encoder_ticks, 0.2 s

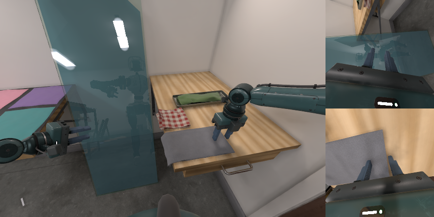R joints 100 46 -114 97 98 -72 34, 478 -233 833, -1 4 -100, 23 -97 -4, 48. L joints 96 95 -121 120 106 -8 -121, 448 323 869, 74 -48 -48, -40 25 -88, 28. Torso joints 320. Base. Head 2 38. Camera 115 3 1261, 79 3 -61, 4 -100 0
3191,2576,749,3148,3160,1232,2434,48,3139,3124,666,3418,3250,1957,670,28,320,0,0,2048,2071,2479

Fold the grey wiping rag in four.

3185,2576,751,3151,3163,1242,2436,43,3139,3124,666,3417,3253,1956,667,28,319,0,0,2048,2072,2479
